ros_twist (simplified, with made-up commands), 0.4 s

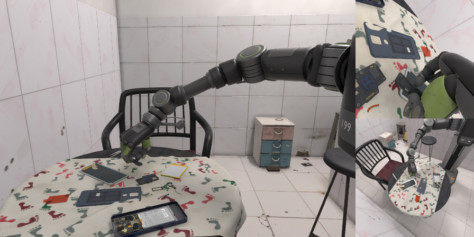R 590 -299 47, 19 -4 -98, 67 74 9, 7, tips 18 34 97, 21 64 97, 6 50 65, -12 47 59, -26 45 54. Camera 399 429 383, 6 -96 -26, -100 -6 -1

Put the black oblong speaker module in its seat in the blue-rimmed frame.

twist: {linear: {x: -0.099, y: 0.130, z: 0.044}, angular: {x: 0.03, y: -0.27, z: -0.22}}
gripper: {position: 0.000}
thumb: {thumb_x: 0.000, thumb_y: 0.000, thumb_z: 0.000}
index: {index_x: 0.002, index_y: -0.004, index_z: -0.003}
middle: {middle_x: 0.000, middle_y: 0.000, middle_z: 0.002}
ring: {ring_x: 0.000, ring_y: 0.000, ring_z: 0.000}
little: {little_x: 0.000, little_y: 0.000, little_z: 0.000}
